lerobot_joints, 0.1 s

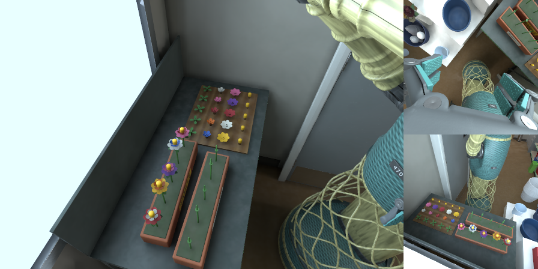R joints 128 8 92 99 126 91 -84, 506 221 544, 4 0 -100, -8 -100 -1, 112. Torso joints 638. Base. Camera 808 222 912, -13 -62 -78, -97 22 -2
{"j1.pos": 127.8, "j2.pos": 8.3, "j3.pos": 91.6, "j4.pos": 98.9, "j5.pos": 125.9, "j6.pos": 90.7, "j7.pos": -84.2, "grip.pos": 100, "t1.pos": 638.2, "forward.pos": 0.0, "left.pos": 0.0, "turn_left.pos": 0.0}

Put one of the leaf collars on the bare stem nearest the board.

{"j1.pos": 128.2, "j2.pos": 9.7, "j3.pos": 89.1, "j4.pos": 100.3, "j5.pos": 122.8, "j6.pos": 88.4, "j7.pos": -80.0, "grip.pos": 100, "t1.pos": 638.1, "forward.pos": -0.1, "left.pos": 0.0, "turn_left.pos": 0.0}
